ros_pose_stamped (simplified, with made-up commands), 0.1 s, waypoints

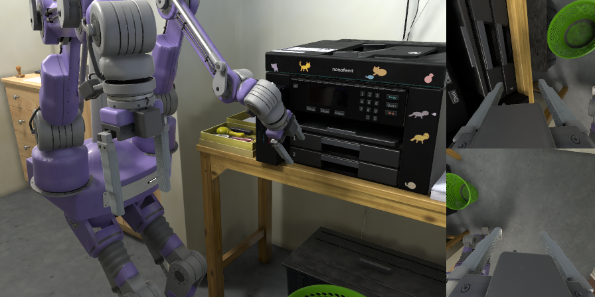R 505 -379 979, 0 0 -100, 0 -100 0, 80. L 413 251 839, 2 67 -74, -2 -74 -67, 71. Camera 952 -736 1251, -59 73 -34, 78 62 -4
right_pose: {position: {x: 0.5046, y: -0.3794, z: 0.9795}, orientation: {x: 1.000, y: 0.000, z: 0.000, w: 0.000}}
right_gripper: {position: 0.0800}
left_pose: {position: {x: 0.4131, y: 0.2512, z: 0.8392}, orientation: {x: -0.934, y: 0.014, z: -0.005, w: 0.357}}
left_gripper: {position: 0.0711}

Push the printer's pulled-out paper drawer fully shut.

right_pose: {position: {x: 0.5049, y: -0.3796, z: 0.9795}, orientation: {x: 1.000, y: 0.000, z: 0.000, w: 0.000}}
left_pose: {position: {x: 0.4087, y: 0.2213, z: 0.8640}, orientation: {x: -0.945, y: 0.016, z: -0.003, w: 0.328}}
left_gripper: {position: 0.0800}
